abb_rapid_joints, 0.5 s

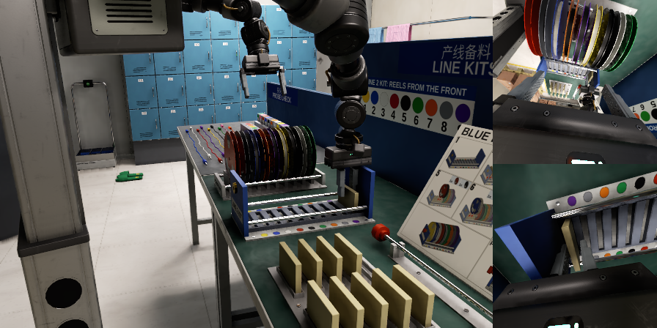R joints 71 0 -118 46 -57 4 66, 576 -102 55, 1 0 -100, -97 24 -1, 22. L joints 92 42 -107 95 -55 24 43, 522 216 293, -12 -48 -87, 97 -24 0, 110. Torso joints 923. Base. Camera -99 -819 413, 45 85 -28, 88 -47 -3
T_ROB_R: MoveAbsJ [70.8,-0.5,-118.1,46.1,-56.5,3.8,66.4], vmax, fine, tool0;
T_ROB_R: g_MoveTo 21.6;
T_ROB_L: MoveAbsJ [92.4,42.5,-106.7,94.9,-55.2,23.5,42.5], vmax, fine, tool0;
T_ROB_L: g_MoveTo 110.0;
Set_torso [923.3];
Set_base [0.0,0.0,0.0];

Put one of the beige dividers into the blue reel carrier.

T_ROB_R: MoveAbsJ [75.4,12.3,-117.3,66.5,-56.4,-2.0,71.1], vmax, fine, tool0;
T_ROB_R: g_MoveTo 22.1;
T_ROB_L: MoveAbsJ [92.4,42.4,-106.6,94.9,-55.2,23.3,42.7], vmax, fine, tool0;
Set_torso [924.4];
Set_base [0.1,0.0,0.0];
